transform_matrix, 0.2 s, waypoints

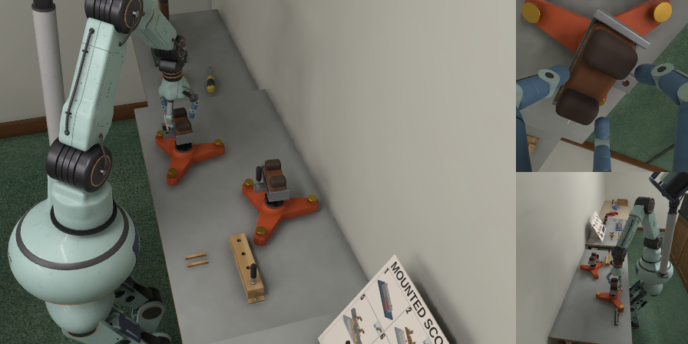R 262 350 184, 0 1 -100, -100 -2 0, 72, tips 0 -44 147, 38 22 147, -38 22 147. Base. Camera 97 -1091 1237, 21 71 -67, 96 -28 1
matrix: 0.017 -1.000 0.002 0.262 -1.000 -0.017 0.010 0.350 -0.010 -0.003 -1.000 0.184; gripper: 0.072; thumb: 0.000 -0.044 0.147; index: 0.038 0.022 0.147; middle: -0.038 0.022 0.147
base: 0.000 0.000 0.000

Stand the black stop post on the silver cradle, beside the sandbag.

matrix: -0.020 -1.000 0.003 0.264 -1.000 0.020 0.007 0.341 -0.007 -0.003 -1.000 0.224; gripper: 0.052; thumb: 0.000 -0.032 0.147; index: 0.028 0.016 0.147; middle: -0.028 0.016 0.147
